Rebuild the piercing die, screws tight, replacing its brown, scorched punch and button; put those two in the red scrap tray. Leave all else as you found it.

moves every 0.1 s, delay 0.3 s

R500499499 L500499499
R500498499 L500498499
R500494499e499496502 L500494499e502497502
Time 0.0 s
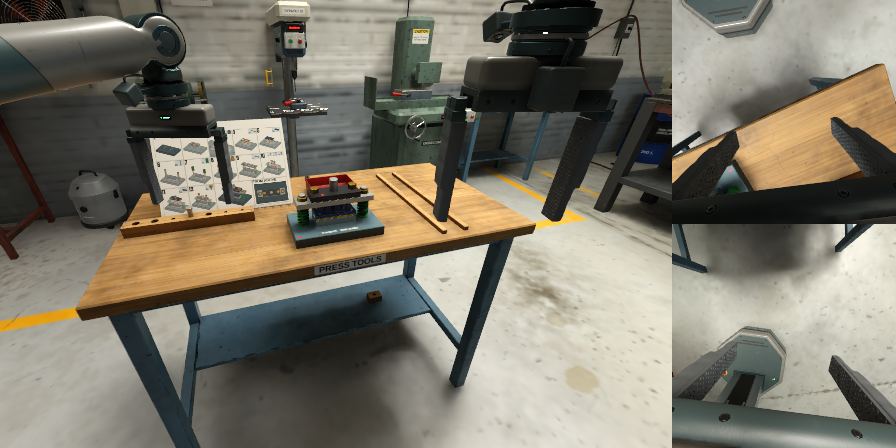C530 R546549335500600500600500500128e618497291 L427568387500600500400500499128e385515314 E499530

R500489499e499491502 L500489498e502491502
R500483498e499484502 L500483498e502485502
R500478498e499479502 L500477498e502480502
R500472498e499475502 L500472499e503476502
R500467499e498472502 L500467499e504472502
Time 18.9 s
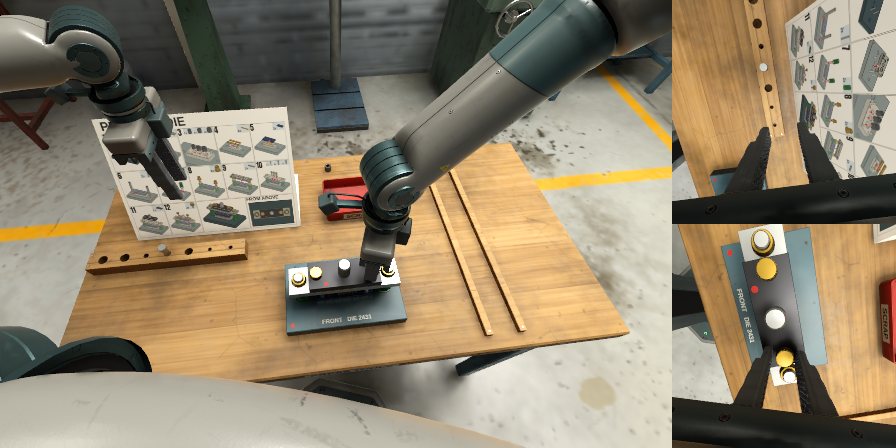C557 R514643317500600500523500597031e574515322 L419619349500600500489500599038e348543304 E512556

R501499499500572500500
R501499499500573500500
R501499498500573500500e503504501
R501500498500574500500
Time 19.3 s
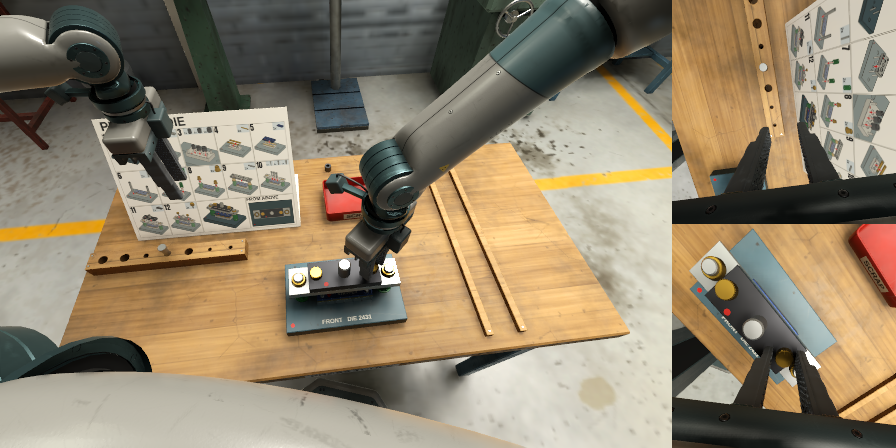C557 R514643317500600500573500569031e575516322 L419619349500600500489500599038e348543304 E512556

R501500498500574500500
R501500499500574500500e503505501
R501499499501573500500
R500499499501573500500
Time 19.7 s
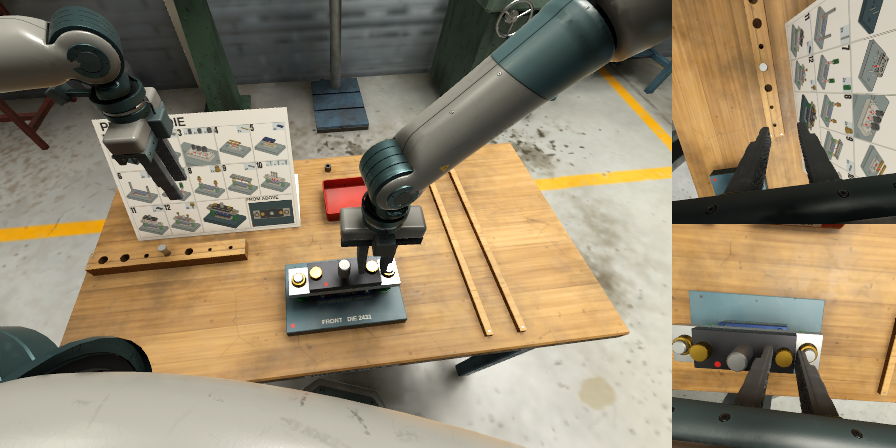C557 R514643317500600500600500493031e576517323 L419619349500600500489500599038e348543304 E512556

R500499498501573500500e503505501
R501500498500574500500
R501500499500574500500e503505501
R501500499500574500500
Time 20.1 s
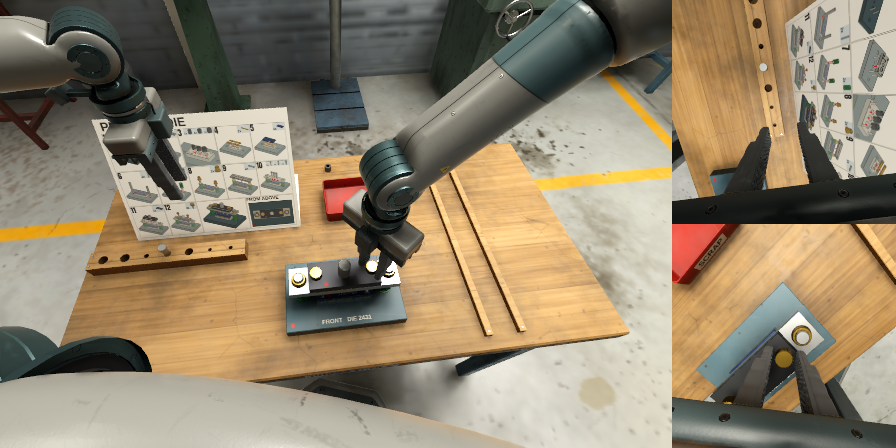C557 R514643317500600500562500422031e577518323 L419619349500600500489500599038e348543304 E512556

R501499499500574500500e503503500
R501499498500573500500
R501499498501573500500
R500499498501573500500e504506501
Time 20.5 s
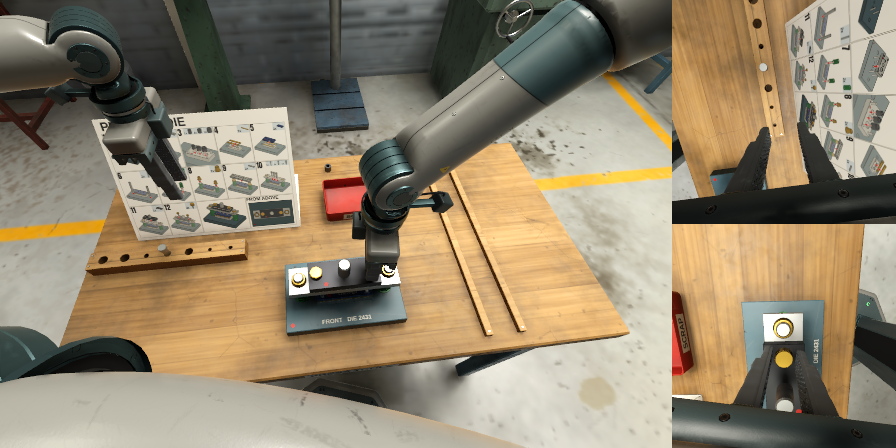C557 R514643317500600500484500401031e578520323 L419619349500600500489500599038e348543304 E512556

R501500499501574500500
R501500499500574500500e503506501
R501500499500574500500
R501499499500573500500e503505501
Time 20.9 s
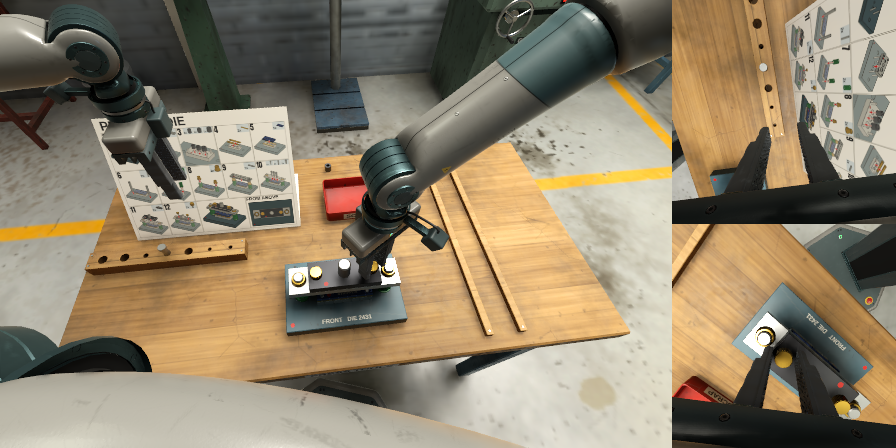C557 R514642317500600500417500445031e580521323 L419619349500600500489500599038e348543304 E512556

R501499498500573500500
R500499498500573500500e503506501
R500500498500561500500
R501500499501540500500
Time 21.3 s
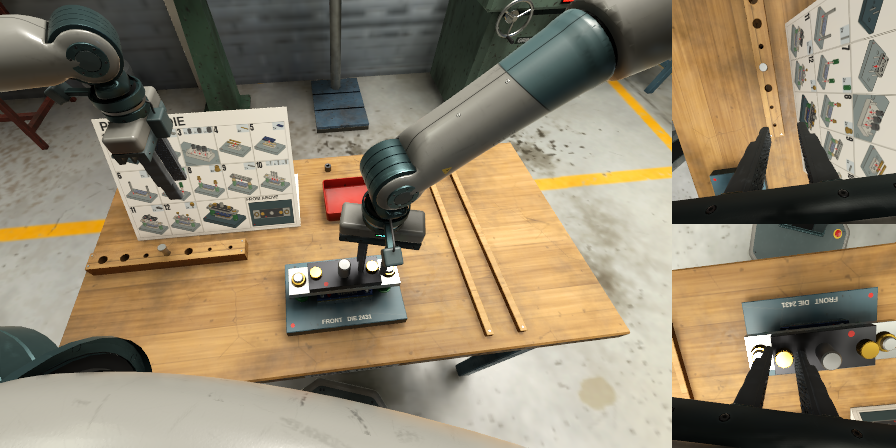C557 R515643317500600500403500525031e581523323 L419619349500600500489500599038e348543304 E512556

hold
R501499499
hold
hold
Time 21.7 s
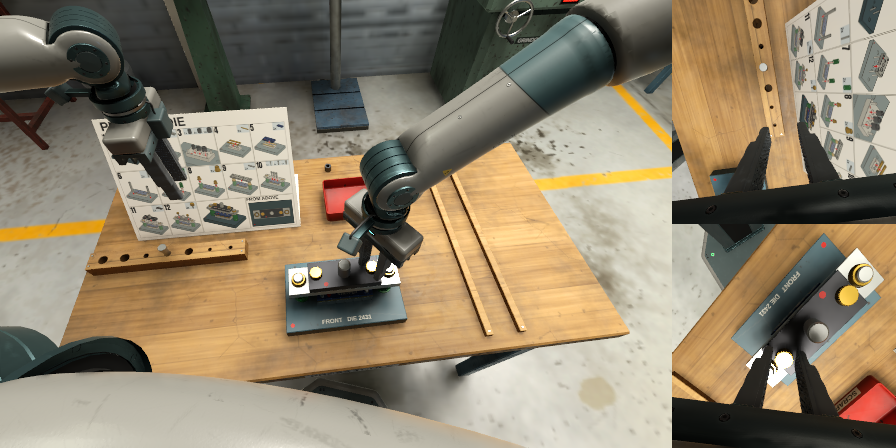C557 R514643317500600500436500577031e582525324 L419619349500600500489500599038e348543304 E512556

R501499499500500500469
hold
hold
hold
R501499499500496500500
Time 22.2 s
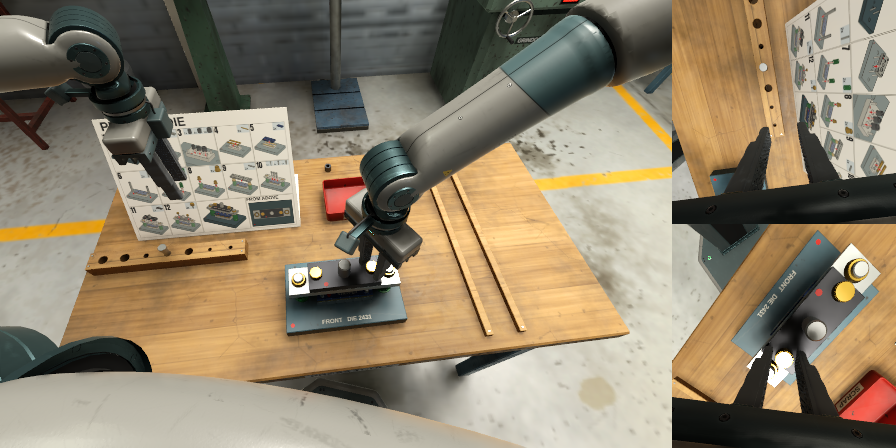C557 R514643317500600500438500579026e582525324 L419619349500600500489500599038e348543304 E512556

R501499499500477500500
R501499499500454500500e496497500
R501499499500437500500
R501499499500429500500e494492499
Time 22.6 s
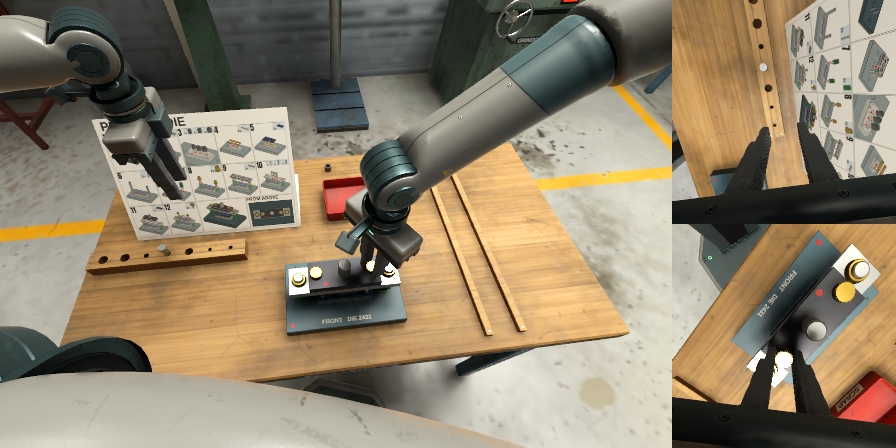C557 R514643317500600500437500578023e583525324 L419619349500600500489500599038e348543304 E512556

R501499499500427500500
R501499499500427500500e494494499
R501499499500427500500
R501499499500427500500e494495500
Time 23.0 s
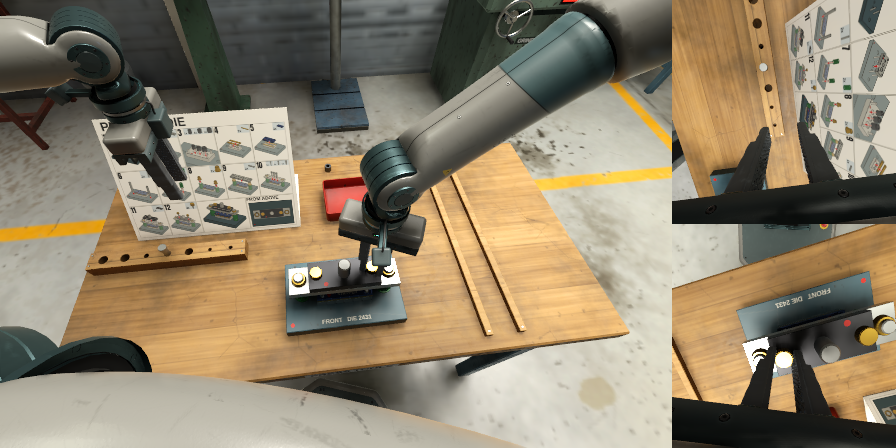C557 R514643317500600500402500521023e582524324 L419619349500600500489500599038e348543304 E512556

R501499499500426500500
R501499499500426500500e493495500
R500499499500426500500
R500499499500426500500e493494499
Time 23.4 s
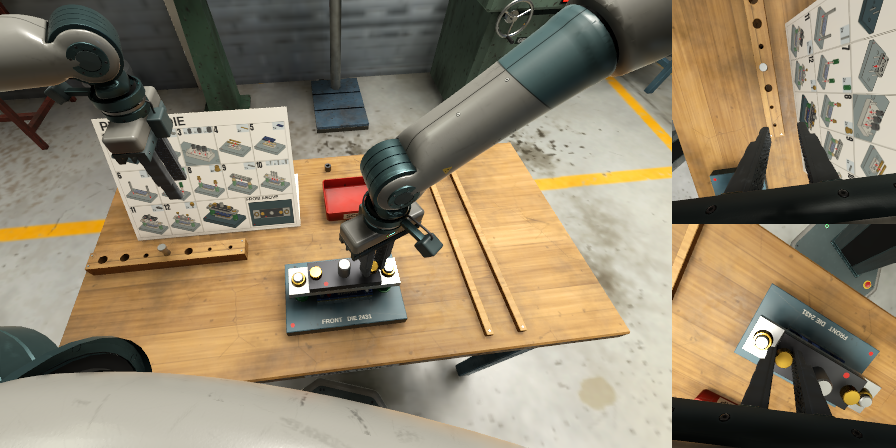C557 R514643317500600500418500442023e580522323 L419619349500600500489500599038e348543304 E512556

R500499499500426500500
R500499498500427500500e493494499
R500499498500427500500
R500499498500427500500
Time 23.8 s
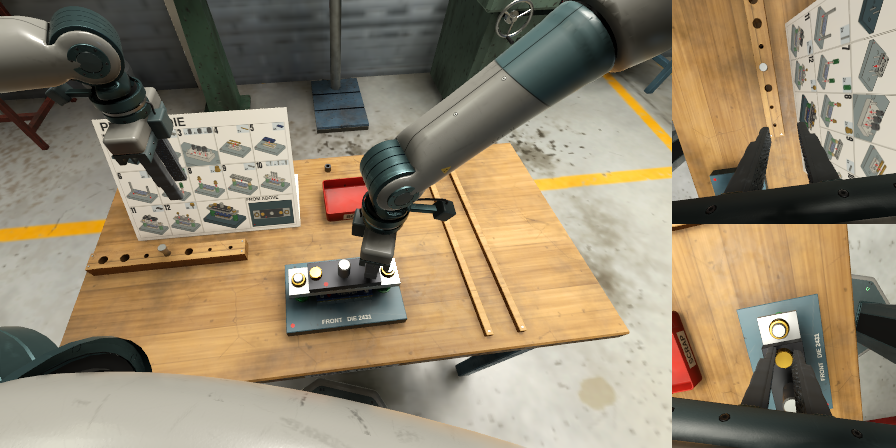C557 R514643317500600500488500401023e579520323 L419619349500600500489500599038e348543304 E512556

R500499498500426500500e496497500
R500499498500426500500
R500499498500426500500e495496500
R501499498500426500500
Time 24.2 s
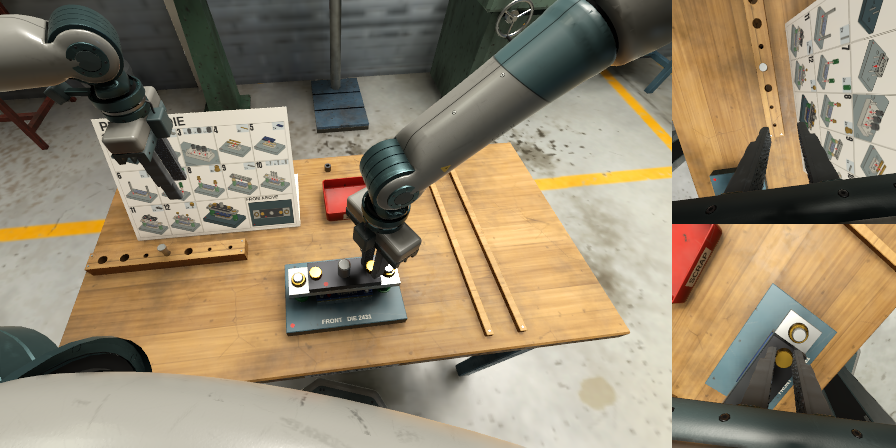C557 R514643317500600500565500424023e577518323 L419619349500600500489500599038e348543304 E512556

R501499498500426500500e495495499
R501499498500426500500
R501499498500427500500
R501499498500427500500e497498500
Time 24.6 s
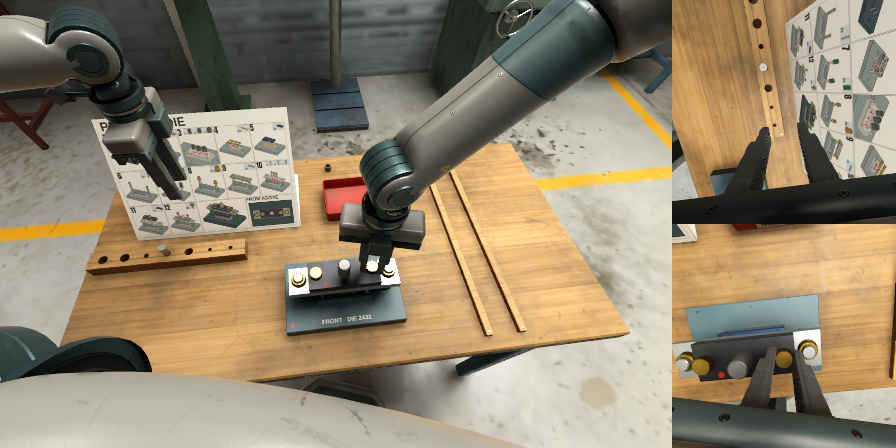C557 R514643317500600500600500496023e576517323 L419619349500600500489500599038e348543304 E512556

R501499498500427500500
R501499498500430500500e495497500
R501499498500449500500
R501499498500471500500
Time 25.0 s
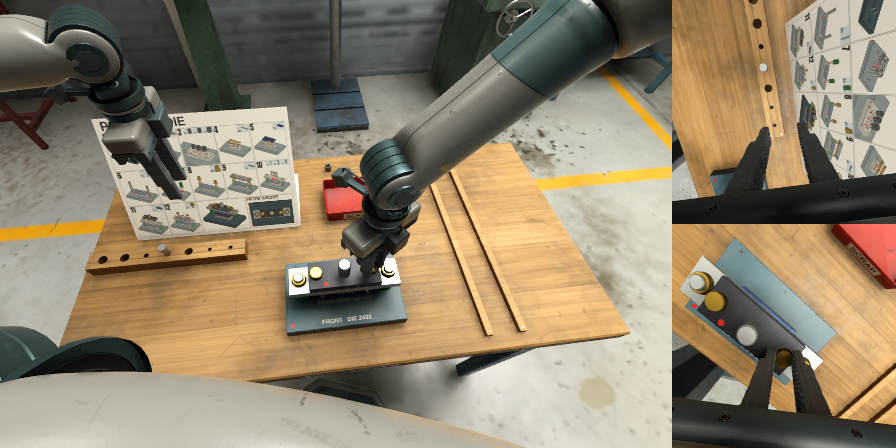C557 R514643317500600500570500571023e575516322 L419619349500600500489500599038e348543304 E512556

hold
hold
hold
hold
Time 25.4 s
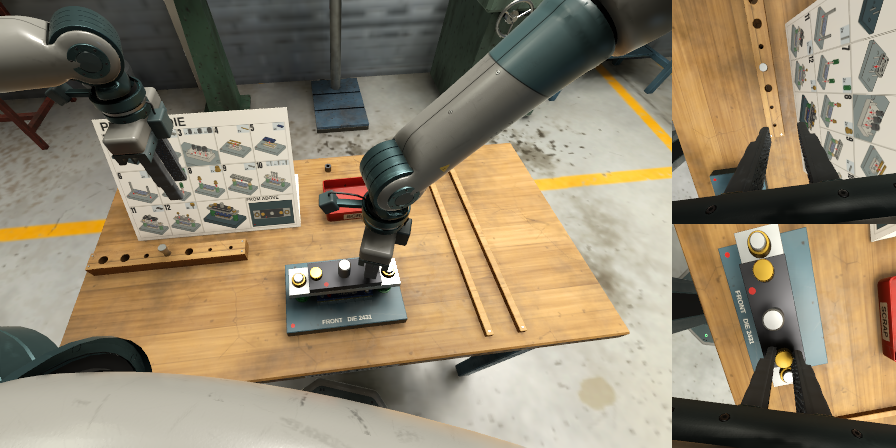C557 R514643317500600500523500597023e574515322 L419619349500600500489500599038e348543304 E512556

R501499498500500500510
R501499498500500500509
hold
hold
R501500499500513500500
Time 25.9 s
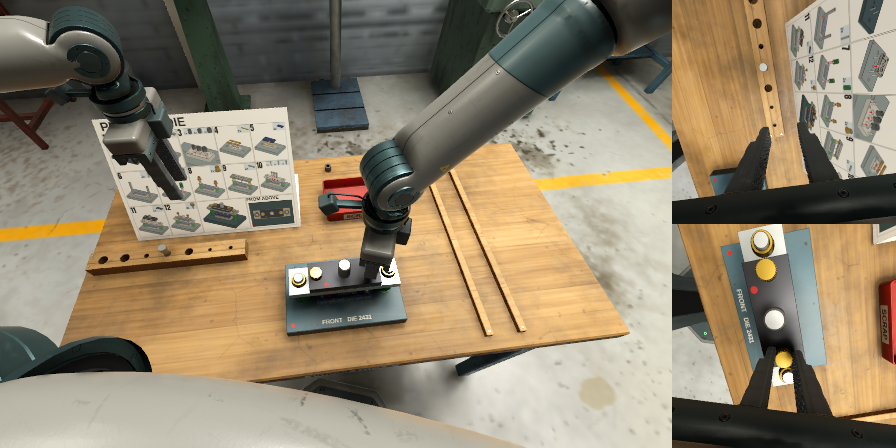C557 R514643317500600500522500598033e574515322 L419619349500600500489500599038e348543304 E512556

R501500499500535500500e502504501
R501500499500556500500
R501499499500567500500e502502500
R501499499500572500500
